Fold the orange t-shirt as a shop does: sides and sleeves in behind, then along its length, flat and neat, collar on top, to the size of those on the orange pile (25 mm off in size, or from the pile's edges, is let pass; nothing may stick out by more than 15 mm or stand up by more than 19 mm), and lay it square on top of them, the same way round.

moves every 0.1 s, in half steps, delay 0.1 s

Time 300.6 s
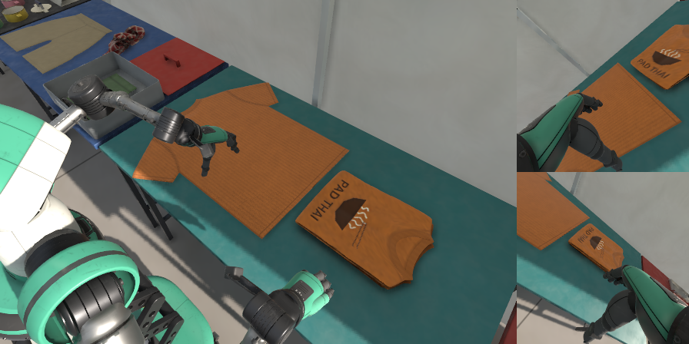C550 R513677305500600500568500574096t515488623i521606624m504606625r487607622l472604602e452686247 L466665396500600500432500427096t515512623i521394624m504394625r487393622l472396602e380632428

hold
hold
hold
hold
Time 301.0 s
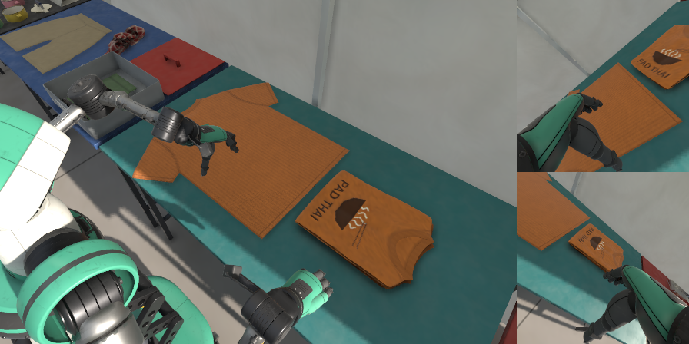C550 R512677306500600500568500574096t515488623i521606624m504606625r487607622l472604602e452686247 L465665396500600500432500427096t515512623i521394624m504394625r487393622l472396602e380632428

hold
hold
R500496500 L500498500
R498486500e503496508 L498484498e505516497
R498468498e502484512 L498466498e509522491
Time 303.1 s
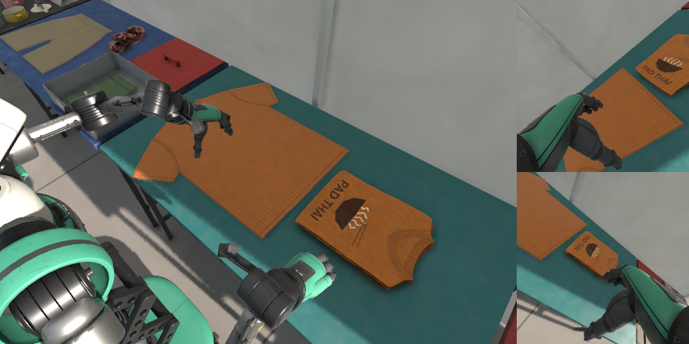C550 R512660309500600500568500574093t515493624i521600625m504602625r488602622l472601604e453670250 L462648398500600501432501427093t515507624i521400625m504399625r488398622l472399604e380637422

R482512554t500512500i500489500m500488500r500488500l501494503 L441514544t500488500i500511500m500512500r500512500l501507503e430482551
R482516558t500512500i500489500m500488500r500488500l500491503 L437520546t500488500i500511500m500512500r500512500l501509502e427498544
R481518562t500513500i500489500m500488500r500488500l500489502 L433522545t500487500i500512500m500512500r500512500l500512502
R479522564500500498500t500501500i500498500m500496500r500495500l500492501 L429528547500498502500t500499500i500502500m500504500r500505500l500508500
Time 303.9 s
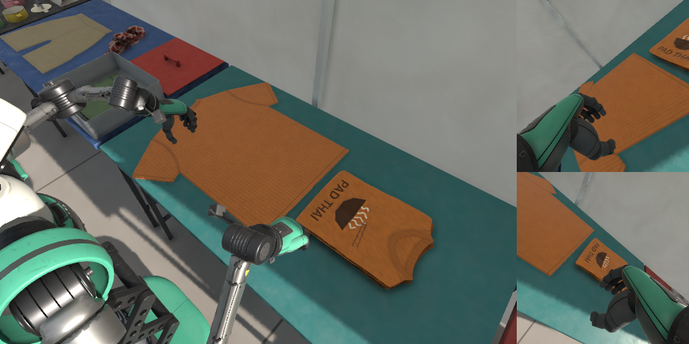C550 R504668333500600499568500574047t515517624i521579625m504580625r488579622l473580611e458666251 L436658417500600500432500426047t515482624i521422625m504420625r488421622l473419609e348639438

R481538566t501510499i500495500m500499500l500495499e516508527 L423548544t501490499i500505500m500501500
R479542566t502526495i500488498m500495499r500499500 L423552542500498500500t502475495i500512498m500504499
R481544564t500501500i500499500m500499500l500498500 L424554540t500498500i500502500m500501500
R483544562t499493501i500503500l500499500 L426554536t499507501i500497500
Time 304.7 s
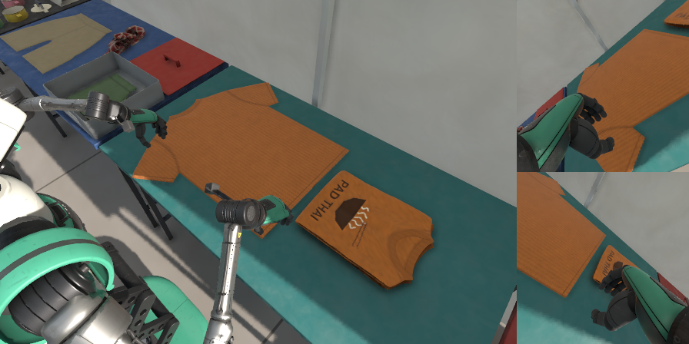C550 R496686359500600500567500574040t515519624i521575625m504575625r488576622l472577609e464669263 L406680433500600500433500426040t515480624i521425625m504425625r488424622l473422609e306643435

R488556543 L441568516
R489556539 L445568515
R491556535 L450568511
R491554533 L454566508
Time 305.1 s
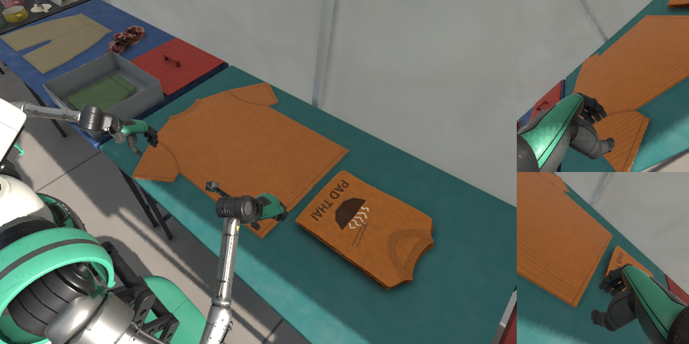C550 R493697368500600500567500574041t515519624i521575625m504575625r488576622l472577609e463675270 L394694437500600500433500426041t515481624i521425625m504425625r488424622l473422609e292639429

R492550529 L459562504
R492546525 L463558503
R495542522 L467552502
R496536516 L473544502
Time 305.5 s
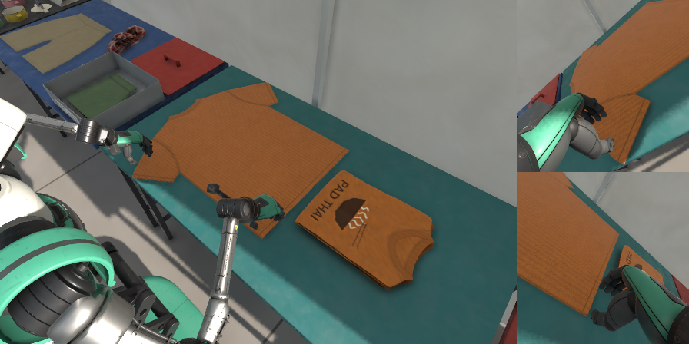C550 R492707374500600500567500574041t515519624i521575625m504575625r488576622l472577609e461679274 L386707438500600500433500426041t515481624i521425625m504425625r488424622l473422609e286636425

R497522510 L484528500
hold
hold
L500498500
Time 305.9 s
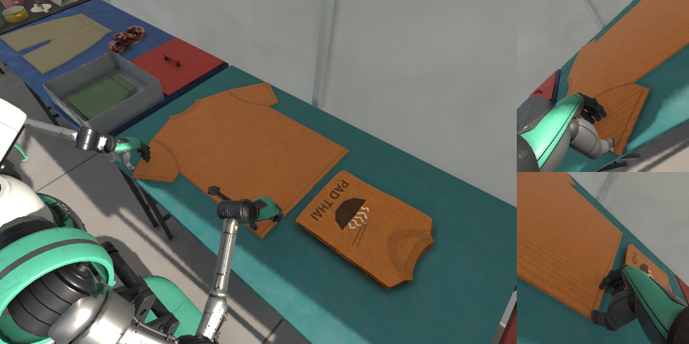C550 R491712377500600500567500574041t515519624i521575625m504575625r488576622l472577609e459681276 L382713438500600500433500426041t515481624i521425625m504425625r488424622l473422609e284635424

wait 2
R500500500 L500500500
R500504500 L500504500
R500510500 L500508500
R500512500 L500512500
R500512500 L500512500
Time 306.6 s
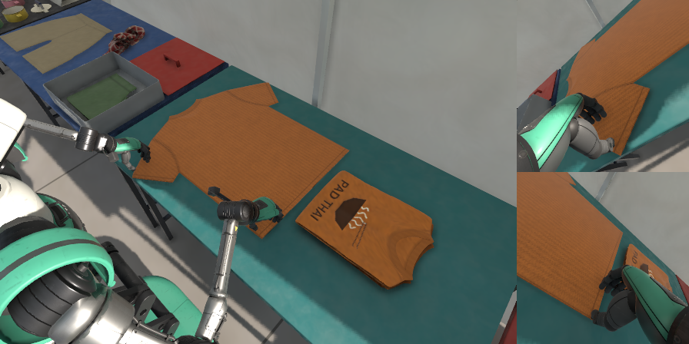C550 R491713377500600500567500574041t515519624i521575625m504575625r488576622l472577609e459681276 L382714438500600500433500426041t515481624i521425625m504425625r488424622l473422609e285636424

R500512500 L500510500
R500512500 L500510500
R502512500 L500512500
R502512500 L500512500
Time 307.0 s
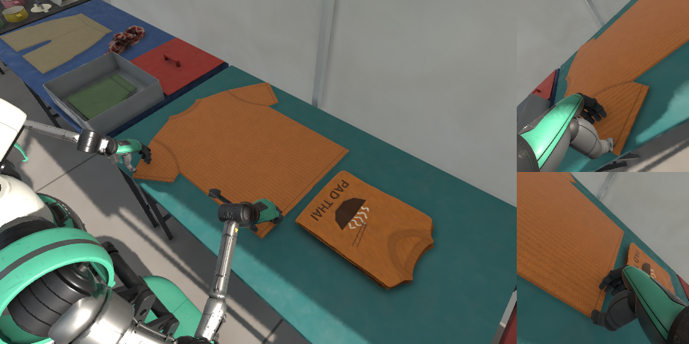C550 R491716377500600500567500574041t515519624i521575625m504575625r488576622l472577609e459682276 L382716439500600500433500426041t515481624i521425625m504425625r488424622l473422609e285637425

R500512500 L500510502
R500512500 L500510502
R500512500 L500510500
R500512502 L500512500
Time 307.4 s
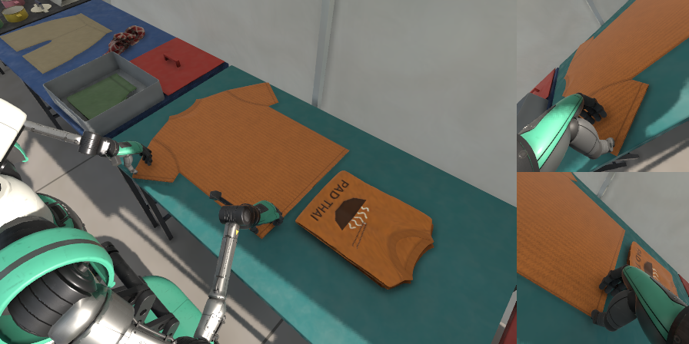C550 R492718377500600500567500574041t515519624i521575625m504575625r488576622l472577609e458682276 L382718439500600500433500426041t515481624i521425625m504425625r488424622l473422609e286638425

R500512500 L500512500
R500510500 L500512500
R502510500 L500510500
R502510500 L500510500
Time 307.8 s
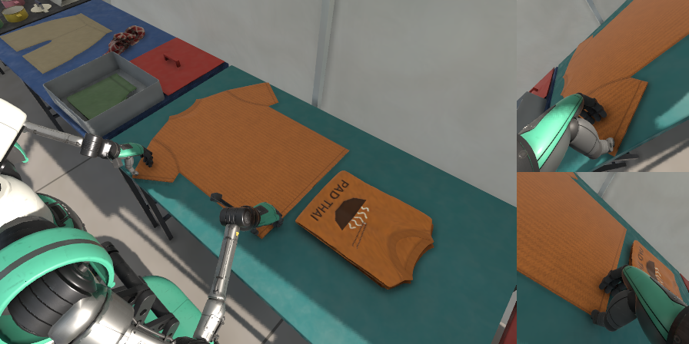C550 R492721377500600500567500574041t515519624i521575625m504575625r488576622l472577609e457683276 L382721439500600500433500426041t515481624i521425625m504425625r488424622l473422609e286639425

R500512500 L500510500
R500500500i500501501 L500498500
hold
Rm500501501 Lt501501500
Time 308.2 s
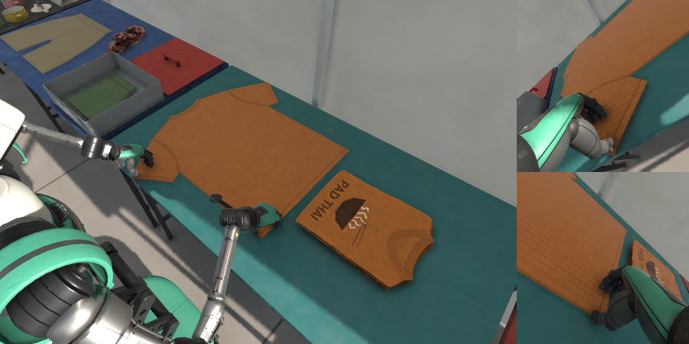C550 R492721377501600501567499574041t515519624i521575625m504575625r488576622l472577609e457683276 L382722439501600500433500426041t515481624i521425625m504425625r488424622l473422609e286640425

R500500500
Ri500502500
hold
R500502500
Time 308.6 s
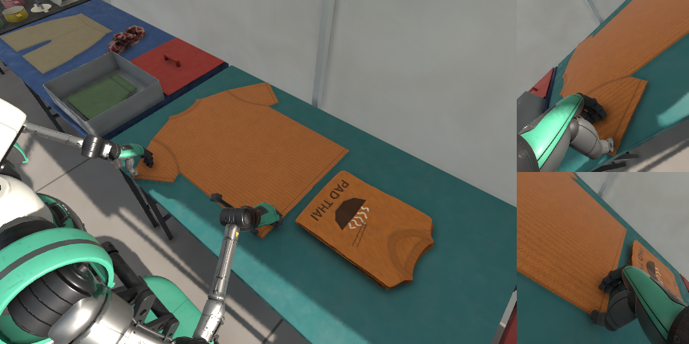C550 R492721377500600501567499574041t515519624i521575625m504575625r488576622l472577609e457683276 L382722439500600500433500426042t515482624i521425625m504425625r488424622l473422609e286640425

R500504500 L500502500
L500504500
R500506498 L500506500500500502500
L500508500
R500506500i500501500 L500506500
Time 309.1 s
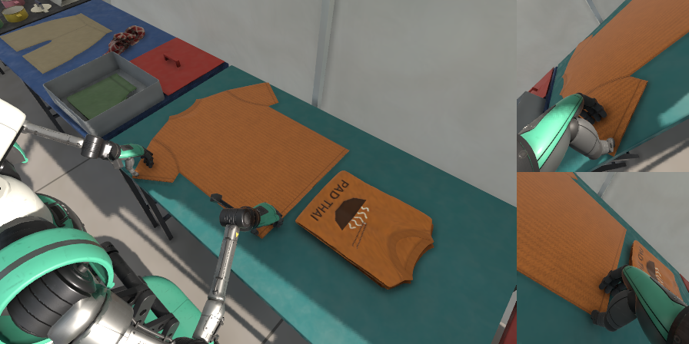C550 R492721377501600501567499574041t515519624i521575625m504575625r488576622l472577609e457683276 L382722439500600500433500426042t515482624i521425625m504425625r488424622l473422609e287640425

Li500500501
R500506500498500502500 Lt500500501
Li500499501
Lm500499501
hold
Rt500502500i500499500m500499500r500498500l500498500 Lt500497500i500502500m500501501r500502500l500502500
R502508502t500505500i500496500m500495500r500495500l500494500 L500506502t500494500i500506500m500505500r500505500l500505500
R504508503r500495500 L501506504r500505500l500505500
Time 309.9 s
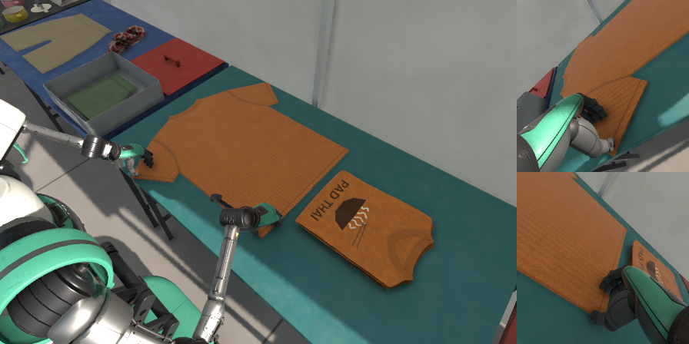C550 R492721377501600501567499574041t515519624i521575625m504575625r488576622l472577609e457683276 L382722439500600500433500426041t515481625i521426626m504425626r488424622l473423609e287640425

R505506505t500504500i500495500m500495500r500495500l500495500 L503506505t500493500i500507500m500506500r500505500l500505500
R503508505t500504500i500496500m500495500r500495500l500495500 L503506505t500493500i500507500m500505500r500505500l500505500
R503508505t500504500i500496500m500496500r500495500l500495500 L503506505i500507500m500505500r500505500l500505500
R504508503t500504500i500496500m500496500r500495500l500495500 L503506505t500493499i500508499m500506499r500505500l500505500
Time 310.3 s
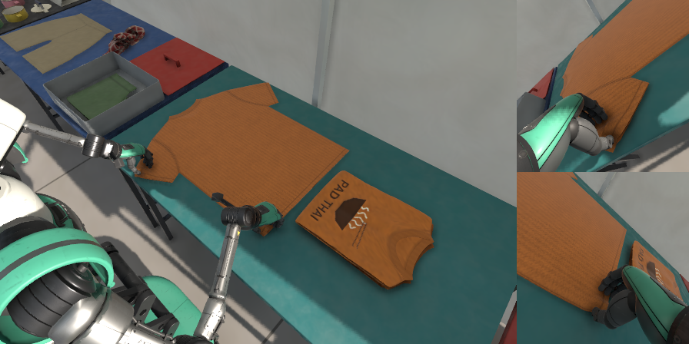C550 R493721378501600501567499574031t515524624i521570625m504569625r488569622l472570609e457683277 L383722440500600500433500426029t515475625i521431626m504431626r488431622l473429609e287640425

R504508503t500504500i500496500m500496500r500495500l500495500 L503506505t500493499i500508499m500506500r500505500l500505500
R503508505t500504500m500496500r500495500l500495500 L503506505i500508499m500505500r500505500l500505500
R503508505t500504500i500497501m500496501r500495500l500495500 L503506505t500495500m500505500r500505500l500505500
R503508505t500505500i500497501m500496501r500495500l500495500 L503506505t500496500i500506500m500505500r500505500l500505500
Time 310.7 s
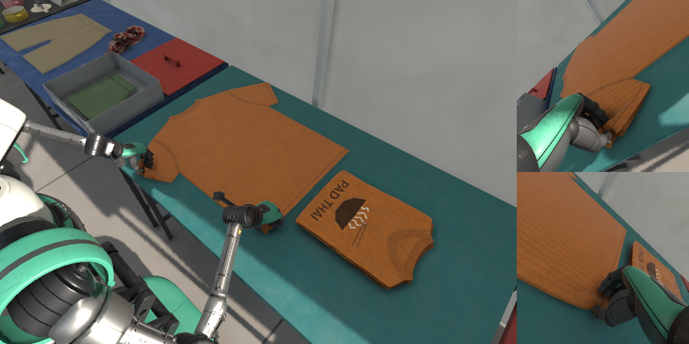C550 R493721379501600501567499574022t515528624i521565625m504565625r488563622l472564609e458683278 L384722441500600500433500426015t515468624i521439626m504438625r488437622l472435609e288641426

R503508505t500505500i500497501m500496501r500495500l500495500 L503506505t500496500i500506500m500505500r500505500l500505500
R505508505t500505500i500495500m500495500r500495500l501495500 L505506505t501495500i500506500m500505500r500505500l500505500
Rt500505500i500495500m500495500r500494500l501495500 L505506505t501495500i500507500m500505500r500505500l500505500
R503508505t500505500i500496500m500495500r500494500l500495500 L503506505t500495500i500507499m500505500r500505500l500505500
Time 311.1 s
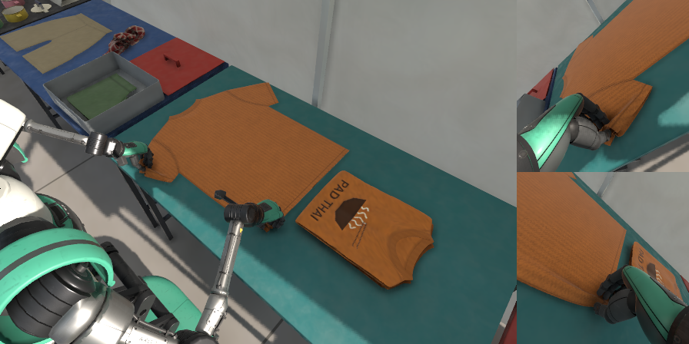C550 R494721380501600501567499574010t515533625i521559625m504559625r488557622l472558609e458683279 L385722442500600500433500426005t515464625i521445626m504443625r488443622l472441609e288642426

Rt500505500i500495500m500495500r500494500l500495500 L501506504t500493500i500506499m500505500r500506500l500505500
R502508502t500506499i500495500m500495500r500494500l500495500 Lt500497499i500505498m500506499r500506500l500505500
Rt500507499i500495500m500495500l500496500 Lm500506499r500505500l500505500
R500510500t500504499i500494499m500494500 Lt501489497i500505499m500502499
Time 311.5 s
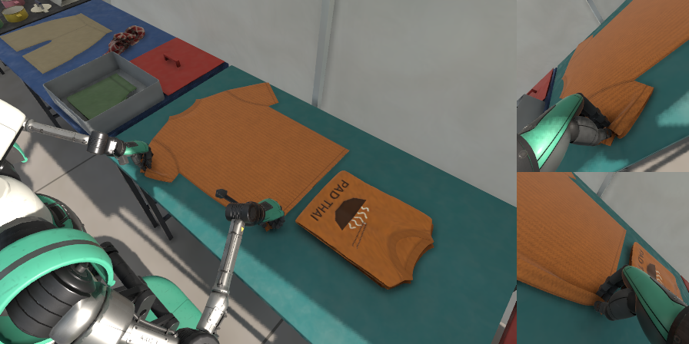C550 R495721381500600501567499574004t515536625i521555626m504554626r488550622l472552609e458683280 L386721442500600500433500426000t515464626i521450626m504448626r488450622l472447609e289642426

Rt500503499i500493499m500494500 Lt503471489i499512495m501505497
R498510498t500510497i500495498m500498498 L500506500500500500500t505456478i497520490m501509494
R498510498t502528489i499487494m501494496 Lt507452472i496525487m501511493
Rt505543479i498480490m501490494
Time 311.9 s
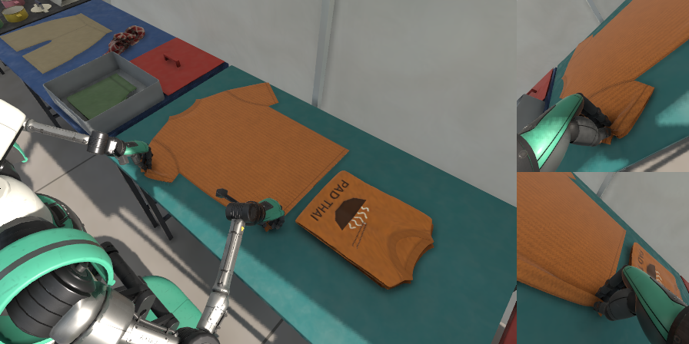C550 R495721381501600501567499574002t515534626i521551626m504551626r488547622l472549609e458683281 L385722443500600500433500426000t515460625i523449626m505450625r488453622l472451609e289642426

Rt506549472i497477487m501487493 Li495526486m500512493
Lt507456473i496527486
hold
hold
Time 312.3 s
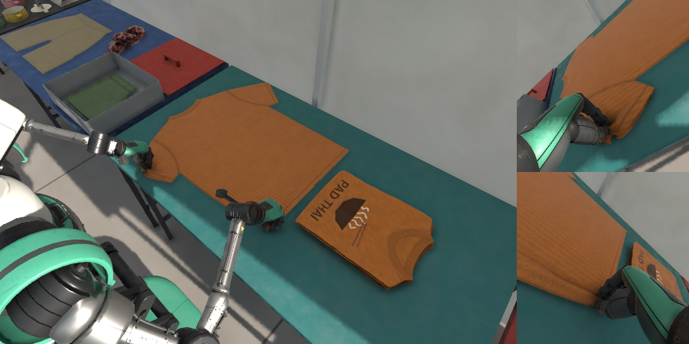C550 R495721381500600500567499574000t515538625i521552626m504552626r488547622l472549609e458683280 L386722443500600500433500426000t515459625i522449626m508449625r488453622l472451609e289642426

R502502502498500502500 L505484505
R503494505495500503500 L509464509498500502500
R505488507495500505500i497474486 L516450516498500502500
R505484507495500503500 L517450521498500502500
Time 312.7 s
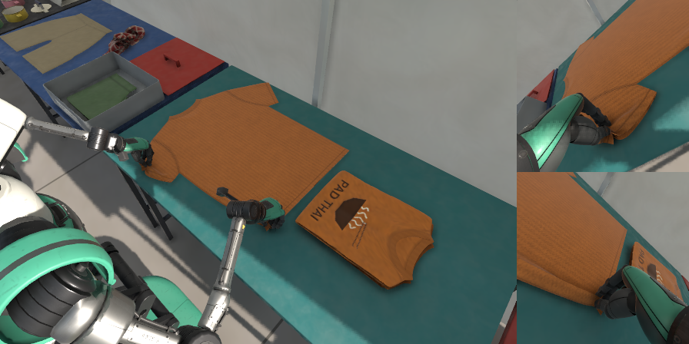C550 R495720381499600498567502574000t516538625i521553626m504552626r488547622l472549609e459683281 L387717444499600499433499426000t515459625i522449626m508449625r488453622l472451609e289641426

R507482507495500503500 L519450523498500502500
R507484507495500503500 L521454523
R509484507495500503500 L523458523498500502500
R507486509497500504500 L525460526498500502500
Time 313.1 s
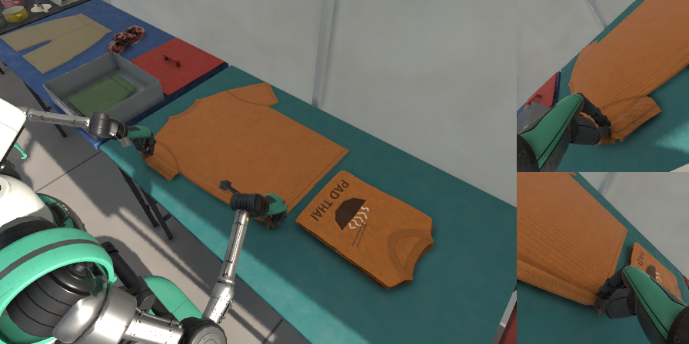C550 R497717383496600495567506574000t516538625i521553626m504552626r488547622l472549609e461682285 L391708448498600498433497426000t515459625i522449626m508449625r488453622l472451609e290640428

R509486509497500504500 L524462528
R509488509497500504500 L524462528498500502500
R509486511495500503500 L526464530
R509488511495500503500 L528464532
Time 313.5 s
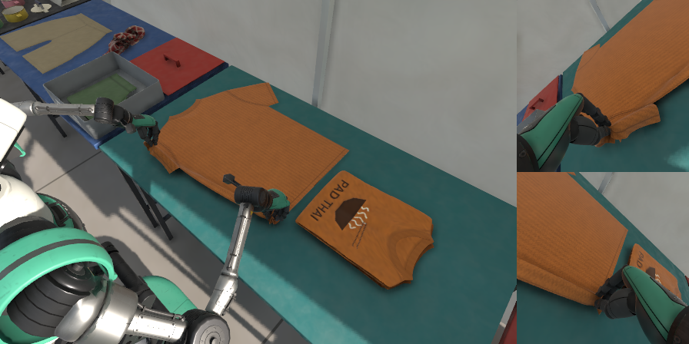C550 R498715385494600493566509574000t516538625i521553626m504552626r488547622l472549609e462681289 L396700454497600496433495426000t515459625i522449626m508449625r488453622l472451609e294641430

R511486512 L528466532500500502500
R511488510497500504500 L530468532
R511488512495500503500 L532470533498500502500
R511490512495500503500 L531470537
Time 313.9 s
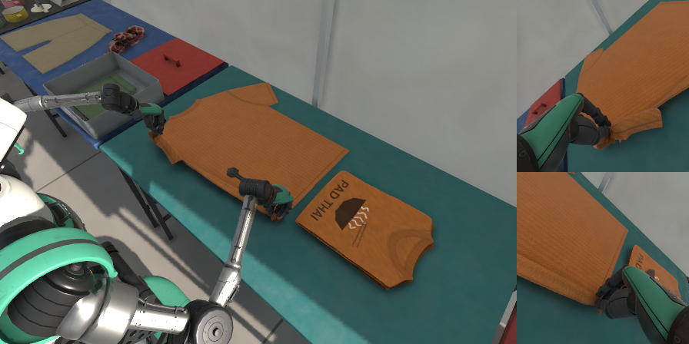C550 R500712387492599491566512574000t516538625i521553626m504552626r488547622l472549609e464679293 L402693460496600496433494426000t515459625i522449626m508449625r488453622l472451609e301643433

R511490512495500503500 L535472539498498502500
R512490514 L537474541e548502517
R512492516497500504500 L539478542500500502500e550500515
R512494514495500503500 L537482541
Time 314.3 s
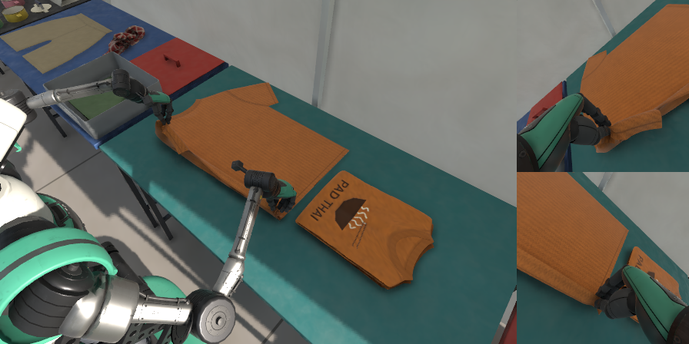C550 R502710389490599488566516574000t516538625i521553626m504552626r488547622l472549609e465678298 L409688468495600494433492426000t515459625i522449626m508449625r488453622l472451609e310645436

L525490526500500500500
L509496511
Rm501486492
L498498498500500500500
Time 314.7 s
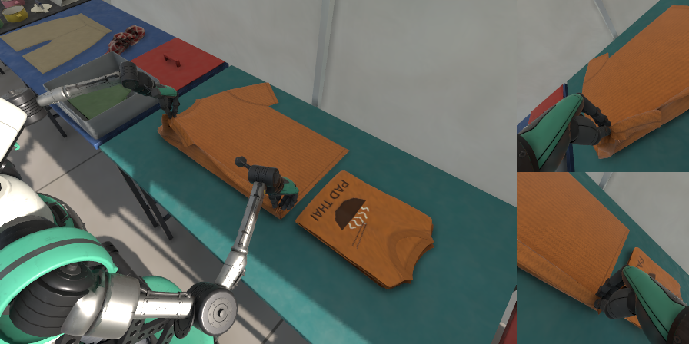C550 R504710391488598486566518573000t516538625i521553626m504552626r488547622l472549609e466676301 L413686473494600494433491426000t515459625i522449626m508449625r488453622l472451609e316645438

hold
R502500500t506546473 L500500500
Ri497472486m503489494
hold
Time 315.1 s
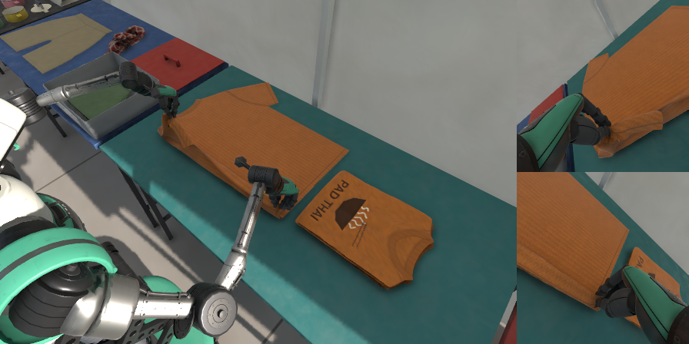C550 R504710391488598486566518573000t515542624i522555627m502548624r488547622l472549609e466676301 L413686473494600493433491426000t515459625i522449626m508449625r488453622l472451609e316645438

hold
hold
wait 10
R498500498 L498500498 B501500500
R497500495 L497500494 B503500500
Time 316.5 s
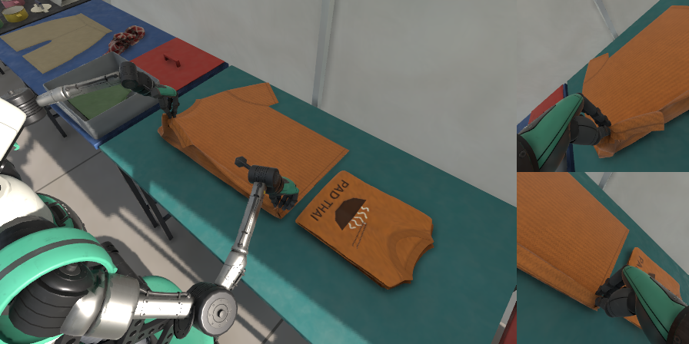C550 R504710391488598486566518573000t516542624i522555627m505550625r488547622l472549609e466676301 L413686473494600493433491426000t515459625i522449626m508449625r488453622l472451609e316645438

R493500491 L493500491 B505500500
R491498489 L493500489 B507501501
R490500484 L491500489 B508501501
R488500482 L488498484 B510501501
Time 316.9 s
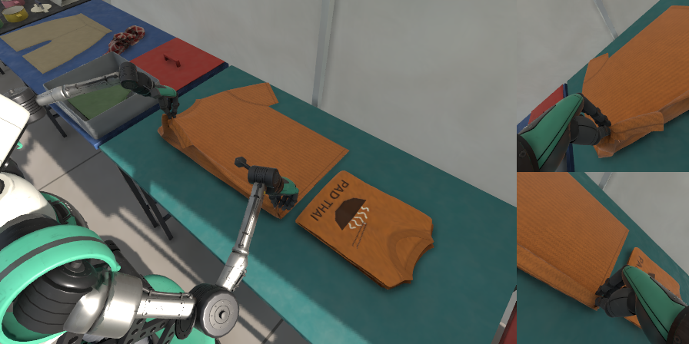C550 R504709391489598487566518573000t516542624i522555627m505550625r488547622l472549609e467677301 L413686472494600494433491426000t515459625i522449626m508449625r488453622l472451609e316645439

R487500480 L484500482 B512500501
R485500478 L485498478 B513501501
R483502475 L485500478 B514501501
R482500473500502500500 L483500475 B515501501
